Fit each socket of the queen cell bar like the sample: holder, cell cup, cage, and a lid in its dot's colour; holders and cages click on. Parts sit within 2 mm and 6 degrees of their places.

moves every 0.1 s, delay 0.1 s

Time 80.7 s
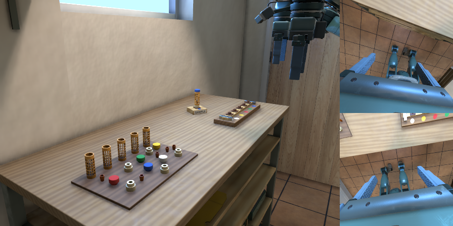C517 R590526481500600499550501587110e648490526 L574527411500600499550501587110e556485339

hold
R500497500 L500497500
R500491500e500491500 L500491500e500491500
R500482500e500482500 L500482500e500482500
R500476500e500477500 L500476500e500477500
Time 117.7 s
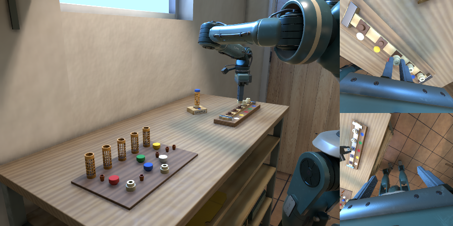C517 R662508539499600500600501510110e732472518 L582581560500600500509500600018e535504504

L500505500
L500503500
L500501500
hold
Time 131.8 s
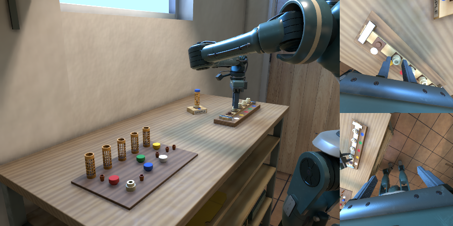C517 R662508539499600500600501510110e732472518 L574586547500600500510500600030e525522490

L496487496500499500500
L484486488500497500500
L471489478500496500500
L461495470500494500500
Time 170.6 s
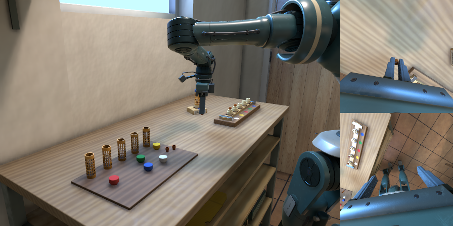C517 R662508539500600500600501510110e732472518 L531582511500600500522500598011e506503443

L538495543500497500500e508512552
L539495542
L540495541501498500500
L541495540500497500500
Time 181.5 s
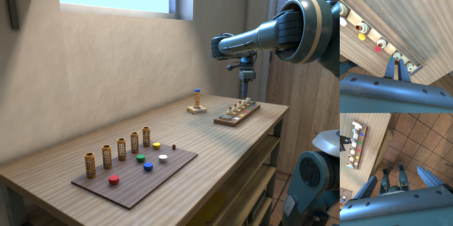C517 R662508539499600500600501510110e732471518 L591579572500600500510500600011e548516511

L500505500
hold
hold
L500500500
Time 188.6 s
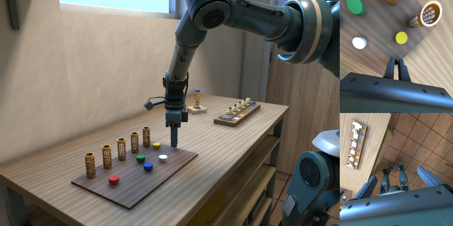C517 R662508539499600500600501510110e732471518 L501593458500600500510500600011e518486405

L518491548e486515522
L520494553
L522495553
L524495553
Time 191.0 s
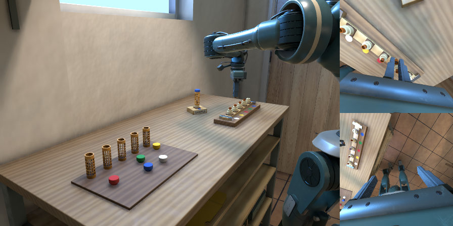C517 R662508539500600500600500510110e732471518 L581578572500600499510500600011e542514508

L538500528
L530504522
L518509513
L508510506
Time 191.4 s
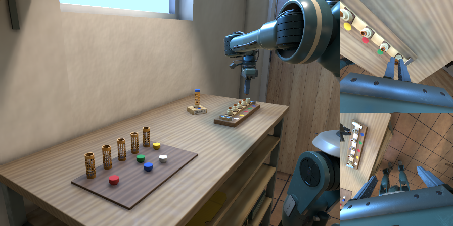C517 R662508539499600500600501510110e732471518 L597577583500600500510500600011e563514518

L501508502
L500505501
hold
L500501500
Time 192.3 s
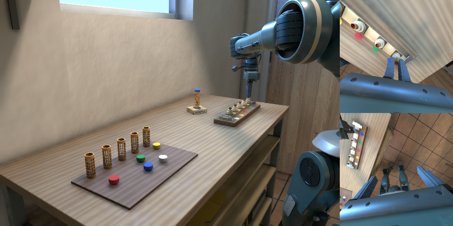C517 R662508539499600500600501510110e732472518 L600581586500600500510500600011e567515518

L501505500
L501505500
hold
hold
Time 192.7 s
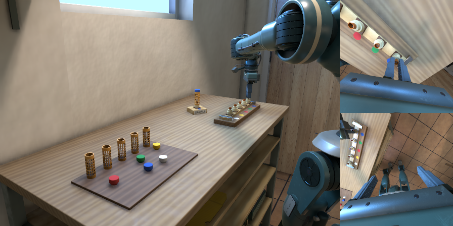C517 R662508539499600500600501510110e732472518 L600583586500600500510500600011e568516518

L500501500
hold
hold
L500502500
L500504500500500500511
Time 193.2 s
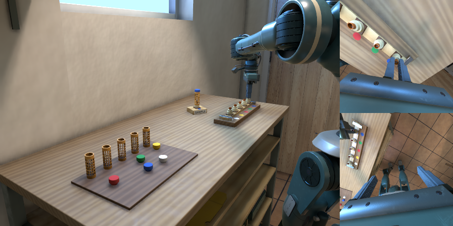C517 R662508539499600500600501510110e732472518 L600583586500600500510500600011e568516518

hold
hold
hold
L500498500
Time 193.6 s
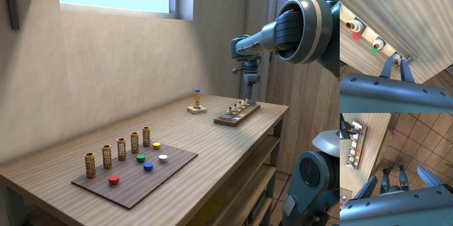C517 R662508539499600500600501510110e732471518 L600584586500600500510500600022e568517518

L499492499
L497486496
L487484487
L475486476500500500504
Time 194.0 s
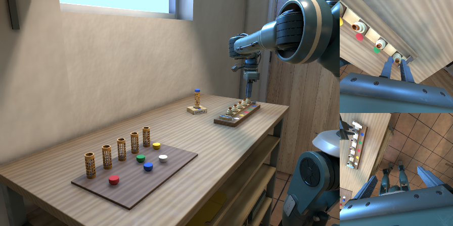C517 R662508539499600500600501510110e732471518 L600581585500600500510500600022e566515518

L465491466
L462496461
L460499460
L460499460499500500505e453493467
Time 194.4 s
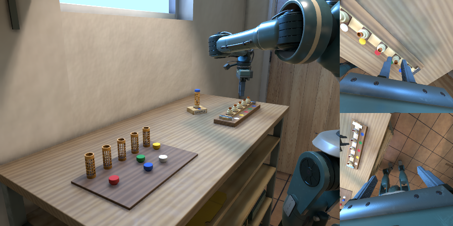C517 R662508539499600500600501510110e732472518 L585577570500600501510499600026e545514510

L460499459e456493463
L460498459
L459499459
L459499460500500500504
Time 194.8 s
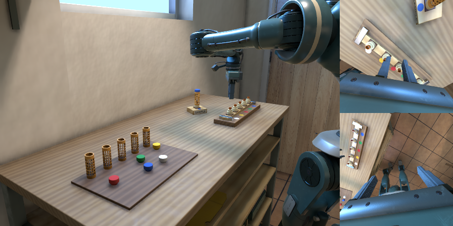C517 R662508539499600500600501510110e732472518 L570577556500600501510499600031e526511495

L460499460
L461499460
L460499460
L460498460
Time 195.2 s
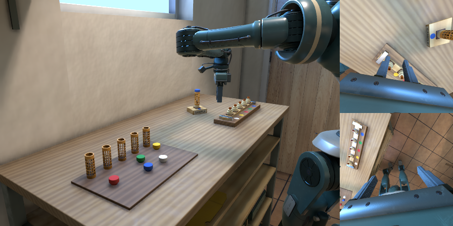C517 R662508539499600500600501510110e732472518 L553576539500600501510499600035e513509475

L460498460
L460498461
L460499461
L460499460
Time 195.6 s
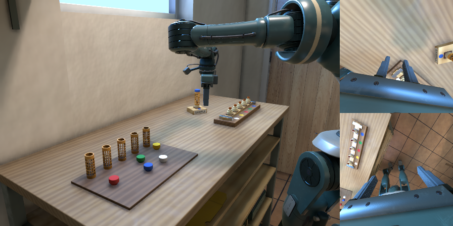C517 R662508539499600500600501510110e732472518 L536575522500600501510499600035e507505454

L460499460
L460498460
L461498460e506489457
L460498460500500501500e509491460
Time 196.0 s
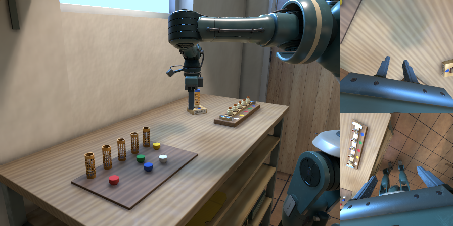C517 R662508539499600500600501510110e732472518 L517575503501600500510500600035e507499433

L460498461e510493465
L460499460
L461499460
L460499460
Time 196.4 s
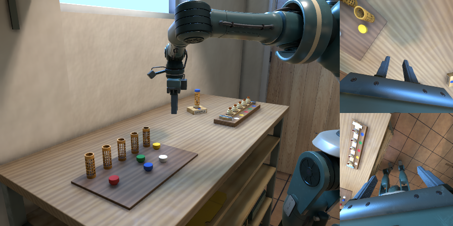C517 R662508539499600500600501510110e732471518 L500574487500600501510499600035e511495417

L460498461
L461499461
L466503466e507500487
L472508473
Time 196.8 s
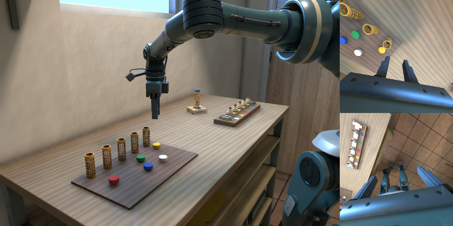C517 R662508539499600500600501510110e732471518 L483573471500600500510500600035e515492408

L483510484
L493510493
hold
L500502500
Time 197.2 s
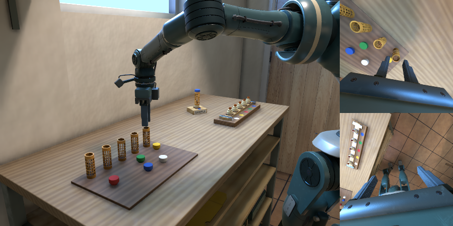C517 R662508539499600500600501510110e732472518 L477577465500600500510500600035e516493406

hold
hold
L500510500
L500520500
L499524501
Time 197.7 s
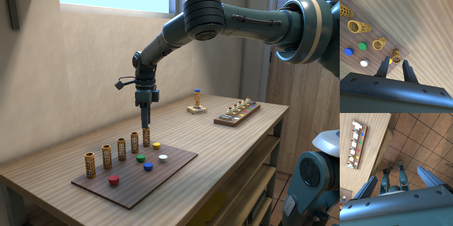C517 R662508539499600500600501510110e732472518 L477579465500600500510500600035e516493407

L499522501
L500516500
L500510500
L500504500
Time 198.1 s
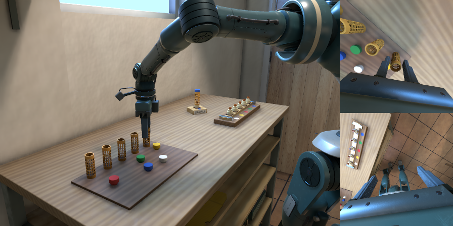C517 R662508539499600500600501510110e732472518 L477588465500600500510500600035e514494411

hold
L500500500
L500500500500500500486
hold
hold
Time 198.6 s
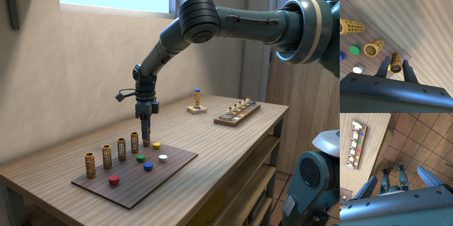C517 R662508539499600500600501510110e732472518 L477589465500600500510500600035e513495411

L500500500
hold
hold
L500492500
L503483502e504499492
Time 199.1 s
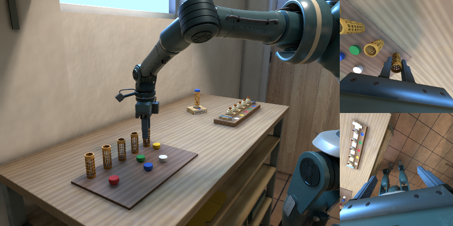C517 R662508539499600500600501510110e732472518 L477589465500600500510500600024e513495411

L512481512e503499494
L523483523e500500500
L532488533
L538492538
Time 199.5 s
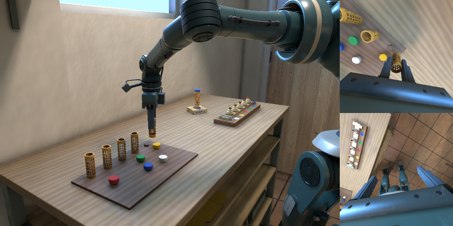C517 R662508539499600500600501510110e732471518 L483581471500600500510500600024e514494409

L540495540
L540496540
L541496540
L541495541
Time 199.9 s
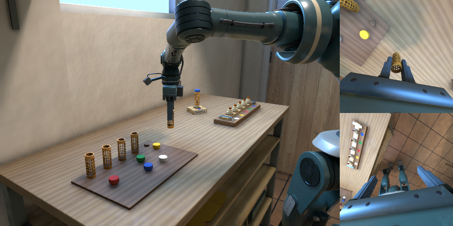C517 R662508539499600500600501510110e732472518 L500579488500600500510500600024e511495417

L540495540
L540495540
L540495540
L541495541
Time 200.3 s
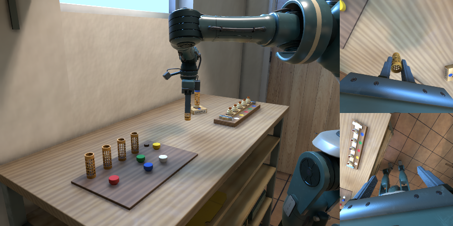C517 R662508539499600500600501510110e732472518 L517577505500600500510500600024e507499431

L541495540
L540495540
L540495541500500499500e505509552
L540495541e509506553
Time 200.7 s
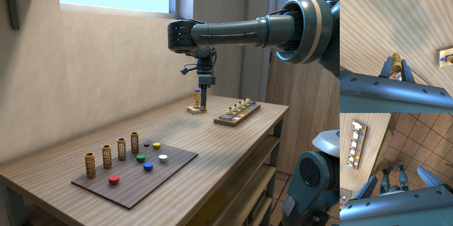C517 R662508539500600500600500510110e732472518 L535575521500600500510500600024e506504450

L540495540e512504551
L540496539
L540495540
L541495541
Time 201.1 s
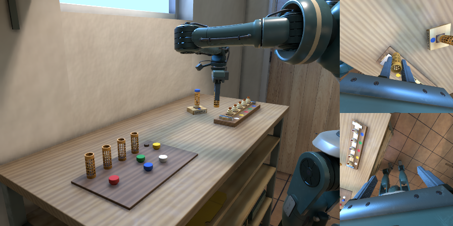C517 R662508539500600500600500510110e732472518 L550573536500600500510500600024e511506472

L541495541
L540495540
L540495540
L540495540
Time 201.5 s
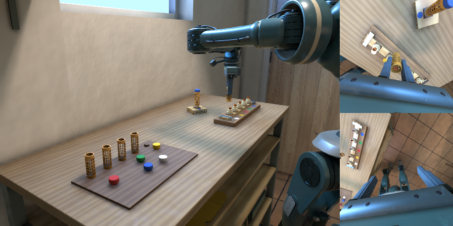C517 R662508539500600500600500510110e732472518 L567571553500600500510500600024e523508492

L540495541
L540495541
L540496540
L539497539
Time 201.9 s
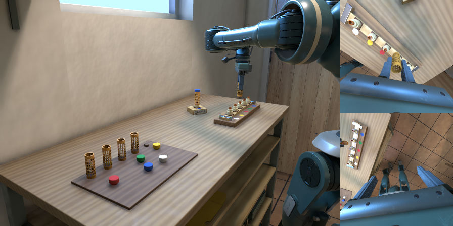C517 R662508539500600500600500510110e732472518 L586569572500600500510500600024e541509508

L533500533
L525504526
L514508516
L506510507
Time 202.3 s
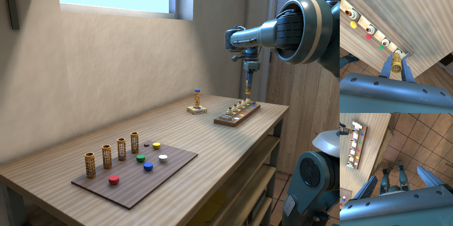C517 R662508539499600500600501510110e732472518 L599569584500600500510500600024e562508518

L501508502
L500506501
hold
hold
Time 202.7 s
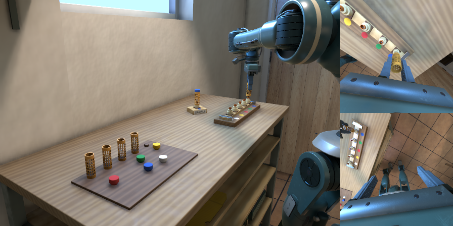C517 R662508539499600500600501510110e732472518 L600572586500600501510499600024e565510519

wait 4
L499499500
hold
hold
hold
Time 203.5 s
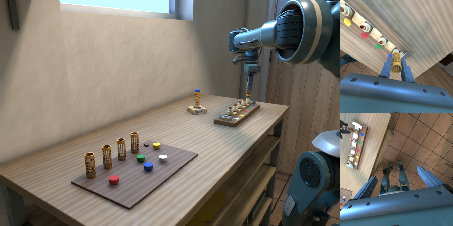C517 R662508539499600500600501510110e732472518 L600572586500600501510499600024e565510519

L500505500
L500509499
L500509499499500500500
L500506500
L501505500
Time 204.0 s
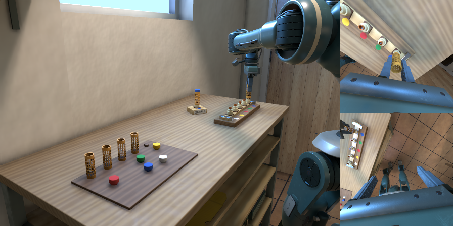C517 R662508539499600500600501510110e732472518 L600575585500600500510500600024e565511519

L500505500
hold
L500503500
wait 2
L500502500
L499501501
hold
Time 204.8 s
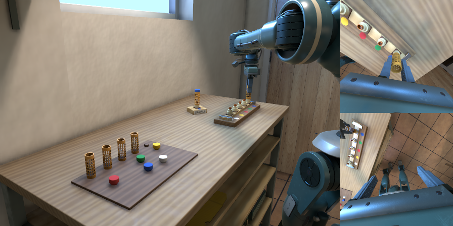C517 R662508539499600500600501510110e732472518 L600576585500600500510500600024e566512519

L499501502
L500503501
L500504501
L500504500
